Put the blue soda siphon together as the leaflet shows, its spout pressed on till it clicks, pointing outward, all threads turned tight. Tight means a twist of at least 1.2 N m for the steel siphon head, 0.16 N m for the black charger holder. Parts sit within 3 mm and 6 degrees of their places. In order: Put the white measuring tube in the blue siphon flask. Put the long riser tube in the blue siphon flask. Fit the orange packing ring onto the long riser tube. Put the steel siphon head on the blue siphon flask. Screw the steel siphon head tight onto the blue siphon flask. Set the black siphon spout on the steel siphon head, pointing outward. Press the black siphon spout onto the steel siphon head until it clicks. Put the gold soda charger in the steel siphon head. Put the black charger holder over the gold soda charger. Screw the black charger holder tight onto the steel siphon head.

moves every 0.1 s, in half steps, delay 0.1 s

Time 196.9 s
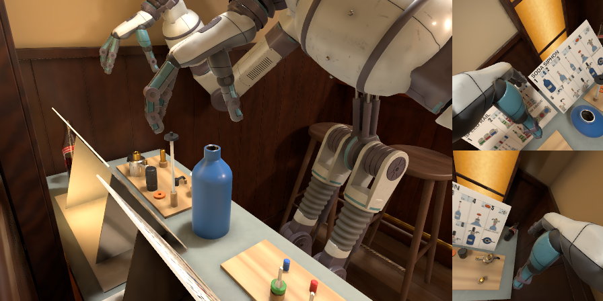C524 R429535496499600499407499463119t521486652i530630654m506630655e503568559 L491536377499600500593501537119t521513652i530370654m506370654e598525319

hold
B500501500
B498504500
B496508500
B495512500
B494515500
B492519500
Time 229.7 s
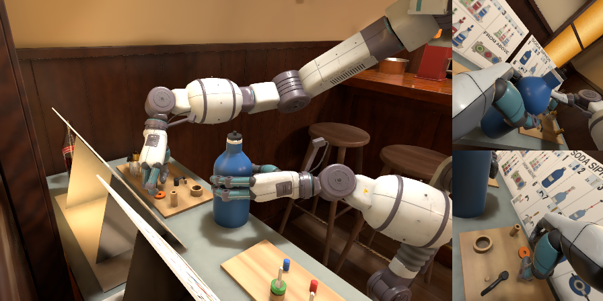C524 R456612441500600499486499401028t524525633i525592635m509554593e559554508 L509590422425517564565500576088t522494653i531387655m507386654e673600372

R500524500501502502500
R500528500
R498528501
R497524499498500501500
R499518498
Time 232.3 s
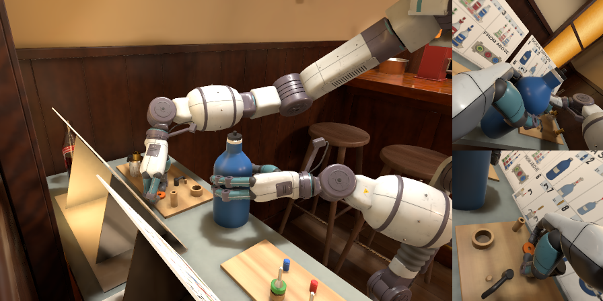C524 R456619441499600499485499401016t524533632i526583634m509554587e560556506 L509590422425517564565500576088t522494653i531387655m507386654e673600372

Rm500501497
R499502503
R501490502
R506468499t501500500m500500501
R513442495m500500502
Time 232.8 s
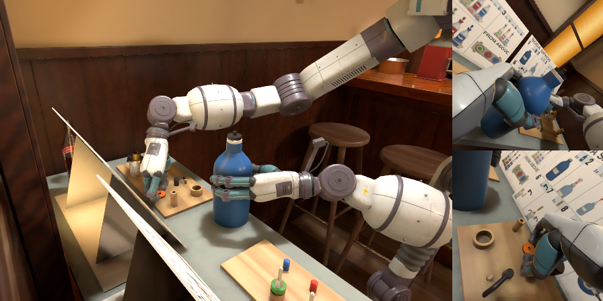C524 R456618441499600499485499401016t524533633i526583635m509555584e560556507 L509590422425517564565500576088t522494653i531387655m507386654e673600372

R526420490i500499500
R540408486t499500500
R552400482
R555394480
R557394479499500498500
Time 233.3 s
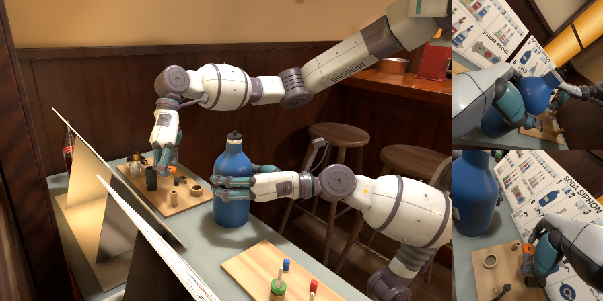C524 R467593437498600499485499401017t524532633i526583635m509555586e563553517 L509590422425517564565500576088t522494653i531387655m507386654e673600372

R559396478
R562396476
R564398475
R574408472
R583422468499500498500
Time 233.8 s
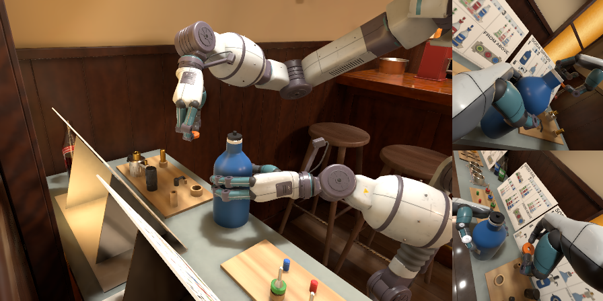C524 R484564431498600499485499401017t524532633i526583635m509555586e565547526 L509590422425517564565500576088t522494653i531387655m507386654e673600372

R591450466
R591474466
R574498472
R551512480
R528518489
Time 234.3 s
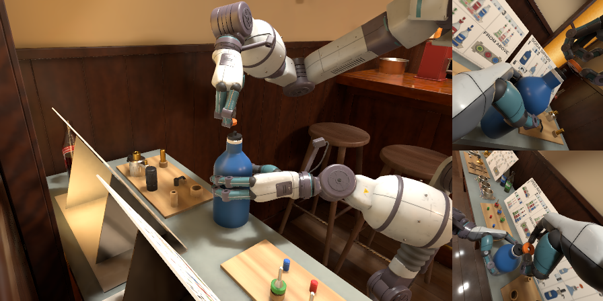C524 R506555423498600499485499401017t524532633i526583635m509555586e569546532 L509590422425517564565500576088t522494653i531387655m507386654e673600372

R511514496
R502508499
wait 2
Rt500501500i500498500m500499501
hold
R497504499
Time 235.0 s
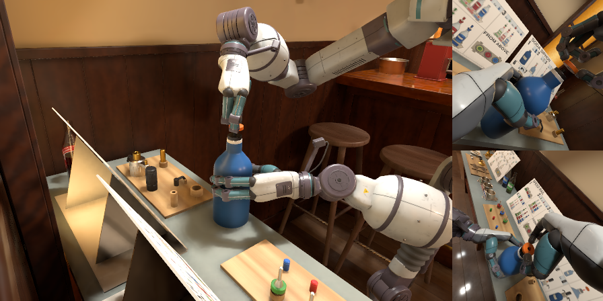C524 R509557422499600499485499401016t524532633i526583635m509554586e571547532 L509590422425517564565500576088t522494653i531387655m507386654e673600372

hold
hold
hold
R498502501498500501500
R497502499
R497506499498500501500
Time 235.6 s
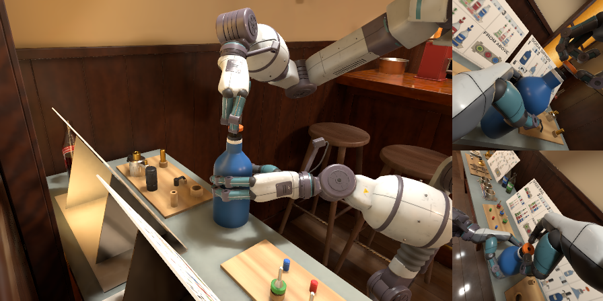C524 R509557421498600498485498401016t524532633i526583635m509554587e571547532 L509590422425517564565500576088t522494653i531387655m507386654e673600372

R497508499499500503500
R498512501
R498514501498500501500
R497514499
R499510498
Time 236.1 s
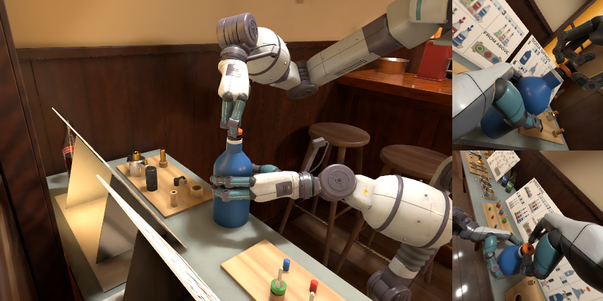C524 R509560421497600497485497401016t524532633i526583635m509554587e572548533 L509590422425517564565500576088t522494653i531387655m507386654e673600372

hold
hold
R498502501
hold
hold
Ri500499500
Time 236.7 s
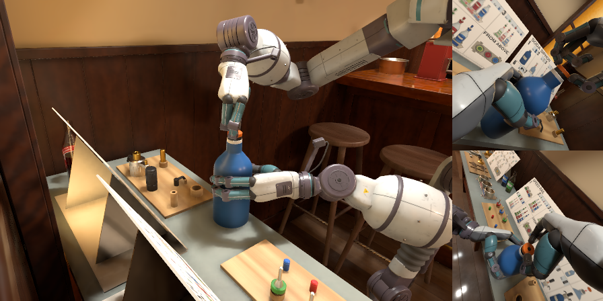C524 R509561421497600497485496401016t524532633i526583635m509554587e573549533 L509590422425517564565500576088t522494653i531387655m507386654e673600372

R500498500t500499500i500501500
hold
R498496501t500498500i500501500
R497490499i500501500
R497482499t500497500i499504500m500500501
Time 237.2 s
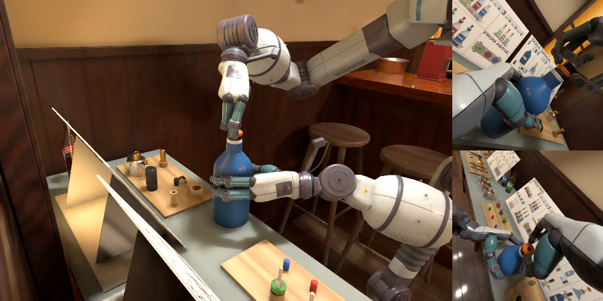C524 R509560421497600497485497401018t524531633i525584635m509554587e573548533 L509590422425517564565500576088t522494653i531387655m507386654e673600372

R500468500t500494500i499507500m500500503
R498458501t500494500i499507499m500500505
R497460499
R497474499i500502500m500500503
R497486499
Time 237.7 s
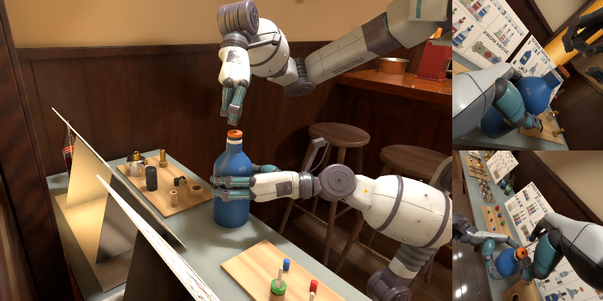C524 R509552421497600497485497401028t524524633i525592635m509554591e569545533 L509590422425517564565500576088t522494653i531387655m507386654e673600372

R498496501
hold
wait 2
Rt501498504i499504506m500501505
Rt501488515i500516516m499504525
Rt500475519i502529518m497529551
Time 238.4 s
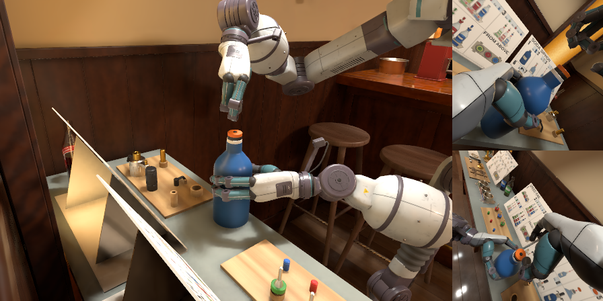C524 R509550421497600497485496401029t524524634i525592635m509554592e568545532 L509590422425517564565500576088t522494653i531387655m507386654e673600372

Rt500468513i504527511m497566554
Rt499476504i506519502m499563535
Rt498488500m500543510
Rt497495499m500521500
hold
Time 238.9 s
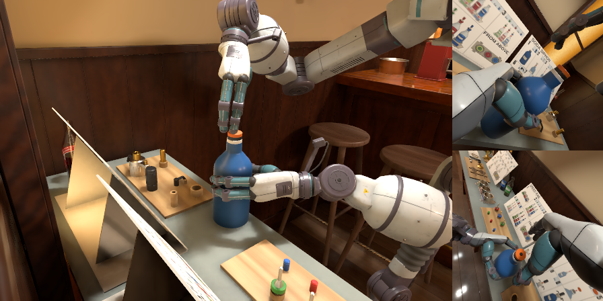C524 R509550421497600497485497401115t523489652i529629654m506619655e568545532 L509590422425517564565500576088t522494653i531387655m507386654e673600372

Rt499498500m500506500
hold
R498498501t500507501i500494501m500497500
R495486503500502500500t500511502i500491501m500493500
R483476510500504500500t500513501i500489501m500490500
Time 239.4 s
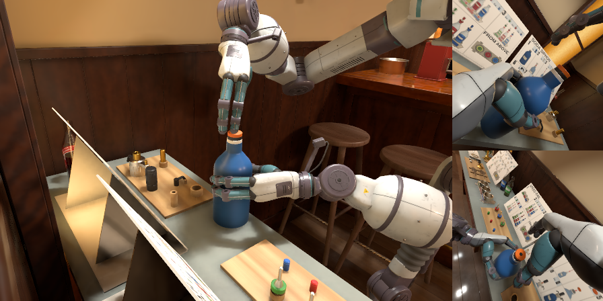C524 R509549421497600497485496401119t521488652i530628654m506630655e568545532 L509590422425517564565500576088t522494653i531387655m507386654e673600372

R459470526502508499500t500512500i500490500m500490500
R434474545501512497500t500510500i500490500m500489500
R411496562499516498500t500510500i500490500m500489500
R398522572500520500500t500506500i500489500m500489500
R397542573502522499500t500505500i500496500m500489500
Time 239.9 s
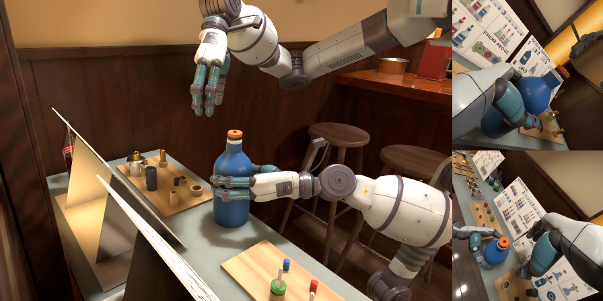C524 R495544431498600497476497403085t522506653i530610655m506613654e566540534 L509590422425517564565500576088t522494653i531387655m507386654e673600372

R397556570502522499500t500503500i500496500m500495500
R401570568500520500500t500503500i500497500m500496500
R404578566501520502500t500499500i500499500m500499500
R406580565503522501500t500510500i500493500m500495500
R407580563503522501500t500501500i500499500m500499500
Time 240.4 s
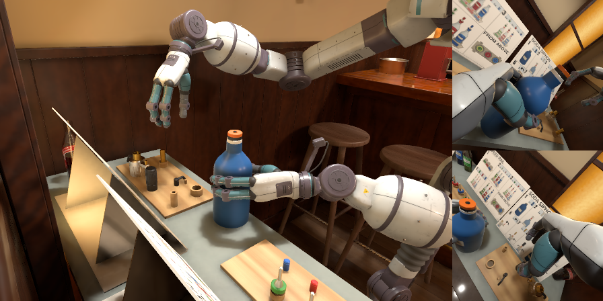C524 R466561452500600498455498411071t522511653i530603655m506603655e566540534 L509590422425517564565500576088t522494653i531387655m507386654e673600372

R407580563501520502500t500506500i500496500m500498500
R408582564502520503500t500497500i500503500m500501500
R411580562504520502500t500498500m500501500
R419576556503520501500
R436568541501516502500
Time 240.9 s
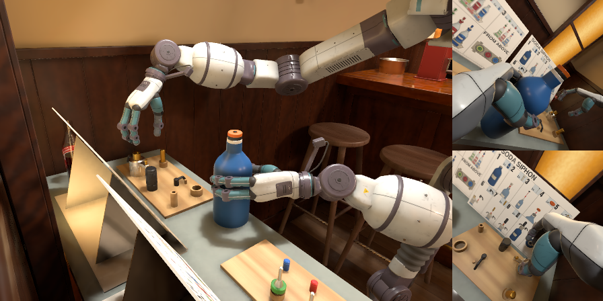C524 R441582469501600498439499421067t521514653i530602655m506602655e561543526 L509590422425517564565500576088t522494653i531387655m507386654e673600372

R455556530504510502500
R475538517504506502500
R488520507
R496510500
R499504498
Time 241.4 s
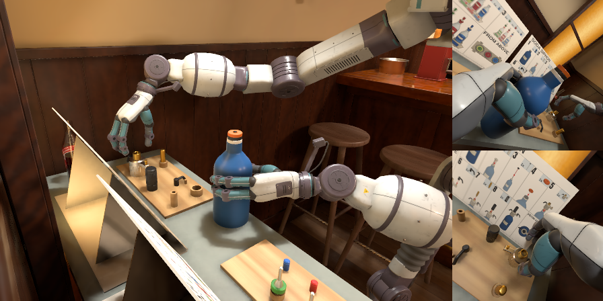C524 R433593475501600499434500425068t521514653i530602655m506602655e557543519 L509590422425517564565500576088t522494653i531387655m507386654e673600372

hold
hold
R497510499 Lt497463496m501514499
R499522498
R499538498501502502500
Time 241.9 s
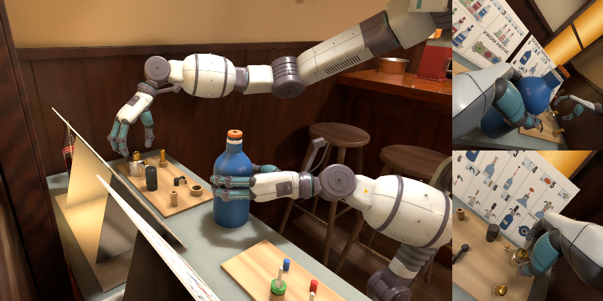C524 R433594475500600499434499425068t521514653i530602655m506602655e557544519 L509590422425517564565500576088t522494653i531387655m507386654e673600372

R499548498
R500554500
R498552501
R497544499
R499534498
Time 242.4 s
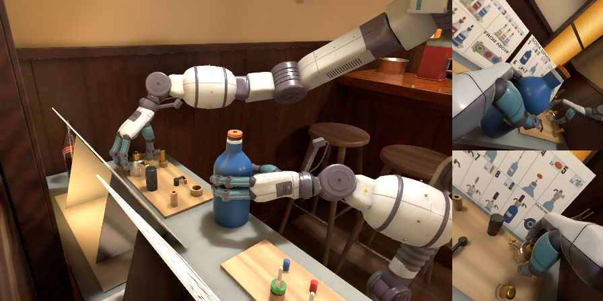C524 R432607475499600500433499426068t521514653i530602655m506602655e558548516 L509590422425517564565500576088t522494653i531387655m508386654e673600372

R500522500
R499512503
R498506501
hold
hold
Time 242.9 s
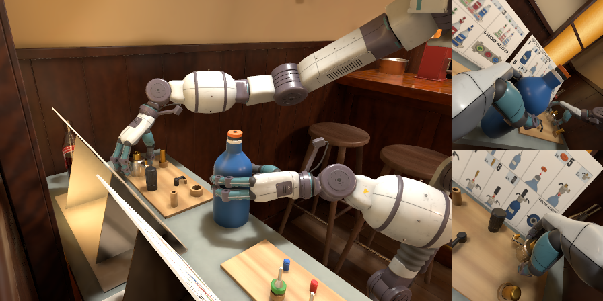C524 R432611475499600500433499426068t521514653i530602655m506602655e558549514 L509590422425517564565500576088t522494653i531387655m508386654e673600372

hold
Rt500504500i500497500m500496500
Rt500505500i500495500m500495500
Rt500505500m500495500
Rt500504500i500495500m500495500
Rt500504500i500495500m500495500
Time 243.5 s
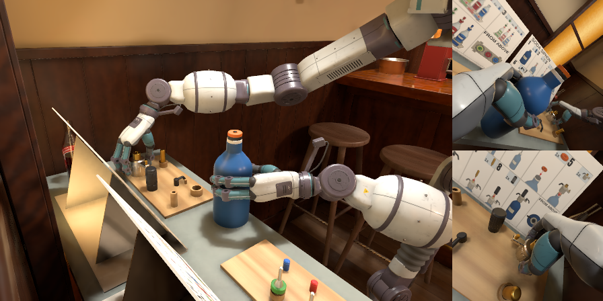C524 R432611475499600500433499426060t521518653i530598655m506598655e558549514 L509590422425517564565500576088t522494653i531387655m508386654e673600372

Ri500495500m500495500
Rt500504500i500494500m500495500
Rt500504500i500494500m500495500
Rt500504500i500494500m500495500
Rt500499500i500499500m500495500
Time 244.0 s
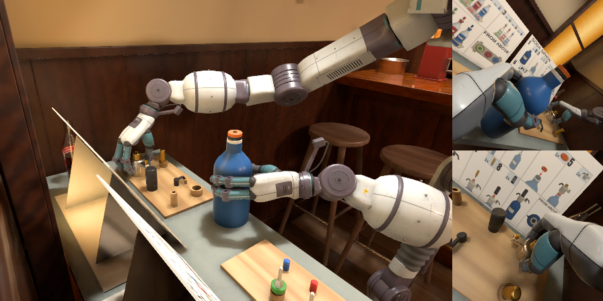C524 R432611474499600500433499426047t522522654i530590655m506589655e558549514 L509590422425517564565500576088t522494653i531387655m508386654e673600372

Rt500511498i500493498m500497499 Lt498463496m499514499
Rt501522496i500486497m500495498
Rt502532492i500481495m500492497
hold
R500494500t503531492i499480495m501490497
R500486500m501489497
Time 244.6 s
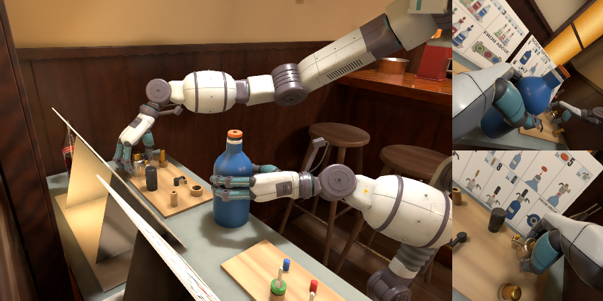C524 R432611475499600500433499426043t521525653i530588655m506588654e558549514 L509590422425517564565500576088t522494653i531387655m507386654e673600372

R504468495500498500500i499479495
R516446488500494500500
R534428476500490500500
R553422463499486498500
R565422456499482498500
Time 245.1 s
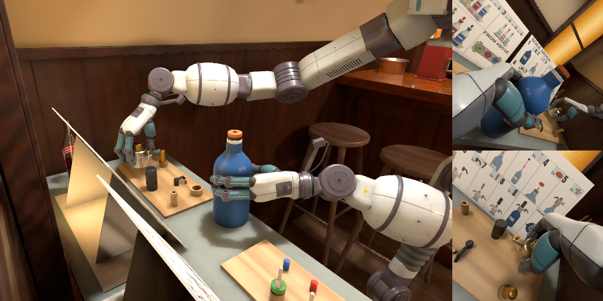C524 R435602473499600500435499424043t521525653i530588655m506588655e560548519 L509590422425517564565500576088t522494653i531387655m507386654e673600372

R569422451499482498500
R571422450499482498500
R571422450499480498500t505530493
R571420450499480498500
R571420450500482496500
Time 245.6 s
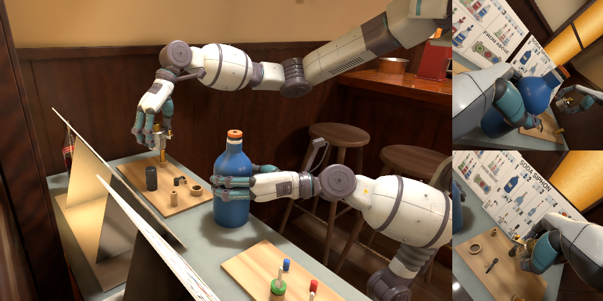C524 R455578459497600500450499413043t521525653i530588655m506588655e566545529 L509590422425517564565500576088t522494653i531387655m507386654e673600372

R571420450500482496500
R571422450499482498500
R571422450499482498500
R572424449498480497500
R575428446498480497500
